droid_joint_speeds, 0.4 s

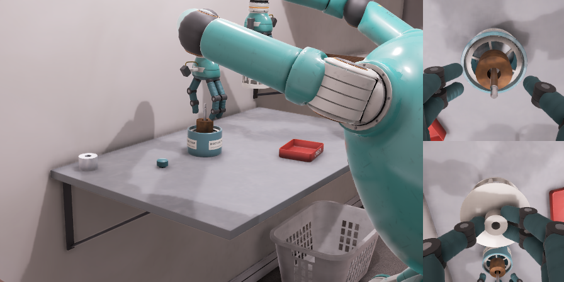R joints 135 66 -78 77 106 -103 -136, 592 -216 954, 0 0 -100, -100 1 0, 15, tips 0 -16 145, 12 16 146, -12 16 146. L joints 135 39 -89 70 -72 88 48, 595 16 850, 0 -1 -100, 98 -19 0, 65, tips 0 42 146, 12 -41 147, -12 -41 146. Torso joints 298. Base. Camera -360 1195 1206, 60 -75 -28, -78 -62 2

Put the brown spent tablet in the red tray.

[0.00, 0.00, 0.00, 0.00, 0.00, 0.00, 0.00, 1.00, 0.000, 0.000, 0.000, 0.000, 0.000, 0.000, 0.000, 0.000, 0.000, -0.05, 0.00, -0.02, 0.02, -0.03, -0.05, 0.00, 0.49, 0.000, 0.000, 0.000, 0.000, 0.000, 0.000, 0.000, 0.000, 0.000, 0.000, 0.000, 0.000, 0.000]
